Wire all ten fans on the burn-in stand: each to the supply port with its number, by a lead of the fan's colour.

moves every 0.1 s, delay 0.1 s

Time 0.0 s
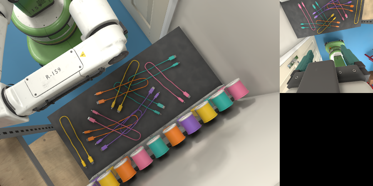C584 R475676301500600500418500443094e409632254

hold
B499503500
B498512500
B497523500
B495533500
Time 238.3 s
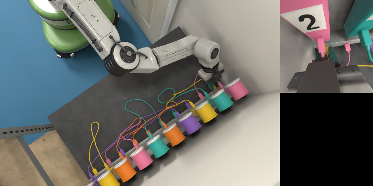C584 R582773285534580451418500442020e484695298

R487481518e493485491
R482474524e490482489
R480470525e489482489
R483463514501500501500e489477489
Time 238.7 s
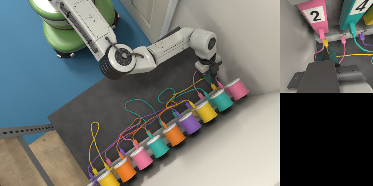C584 R576764293535580451418500442020e481690294

R486458498e487472488
R479468482502500502500e476476484
R469483472503500503500e465484481
R463493466504500503500e461487481
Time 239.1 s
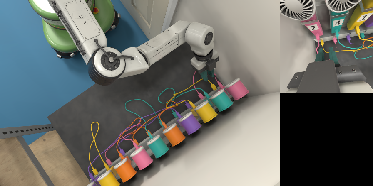C584 R568750291533582453418500442020e474679288

R462498466504500502500e460491482
R463499467504500502500e460492485
R467502470503500503500e466495489
R480504478e480500494
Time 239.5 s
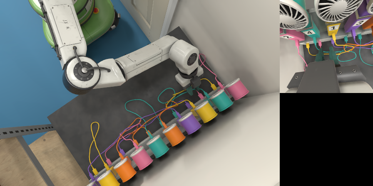C584 R552749276530586458418500442020e456675281

R493512486501500501500e494507498
R501515490e503509500
R504514493
R503508497
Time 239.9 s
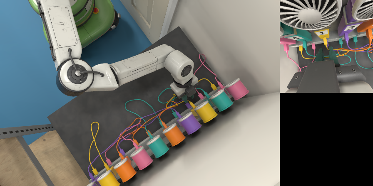C584 R549754270529587459418500442020e451677280

hold
hold
R500500500
R500500500500501500489
hold
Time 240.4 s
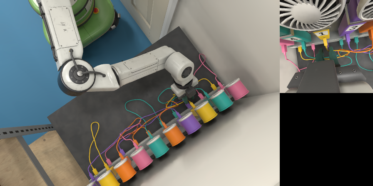C584 R549755269529587459418500442020e452678280

R500500500500500500500
hold
hold
hold
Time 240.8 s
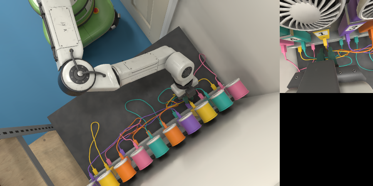C584 R549755269529587459418500443010e452678280

hold
R503499497
R505499493
R506499492
